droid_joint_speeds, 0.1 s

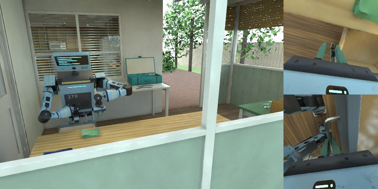R joints 75 13 -116 131 39 -93 35, 140 -40 712, 0 1 -100, 100 1 0, 10. L joints 105 49 -97 135 69 -89 87, 359 192 854, 9 7 -99, -1 -100 -7, 30. Torso joints 415. Base. Camera 2086 32 1547, -91 31 -26, 32 95 -2

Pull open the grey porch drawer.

[0.00, 0.02, 0.00, 0.01, -0.01, 0.04, -0.01, 0.82, 0.00, 0.00, 0.00, 0.00, 0.00, 0.00, 0.00, 0.73, 0.000, 0.000, 0.000, 0.00]
